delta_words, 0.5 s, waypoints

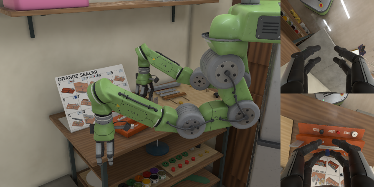R 18 568 1299, 1 100 0, -61 1 -79, 24, tips 18 -20 147, 18 20 147, -18 13 147, -18 -13 147. L -126 572 786, 0 100 0, 3 0 -100, 35, tips 18 25 147, 18 -25 147, -18 -25 147, -18 25 147. Base. Camera 716, 0 38 92, 100 1 0

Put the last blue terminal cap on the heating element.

R left 111 down 29 near 78 cw 6 tipleft 1t500500500i500500500m500487494r500513494 L left 1 open 1t500501500i500500500m500500500r500500500 B500500500
